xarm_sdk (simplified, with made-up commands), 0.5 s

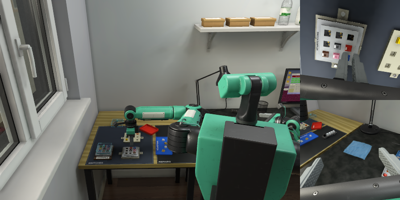R 516 -90 245, 51 80 -31, 86 -48 17, 110. L 334 605 62, 0 0 -100, 94 35 0, 9. Base. Camera -805 72 924, 86 31 -42, 33 -94 -1
right.set_servo_cartesian([515.5, -89.8, 245.5, 151.0, -69.2, 88.0])
right.set_gripper_position(850)
left.set_servo_cartesian([334.1, 604.8, 61.7, -179.8, 0.0, 110.7])
left.set_gripper_position(71)
base.move(0.0, 0.0, 0.0)

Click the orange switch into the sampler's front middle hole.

right.set_servo_cartesian([515.7, -89.7, 245.2, 150.9, -69.2, 88.1])
left.set_servo_cartesian([452.7, 625.3, 63.5, -179.7, 0.0, 110.1])
left.set_gripper_position(74)
base.move(0.0, 0.1, 0.0)
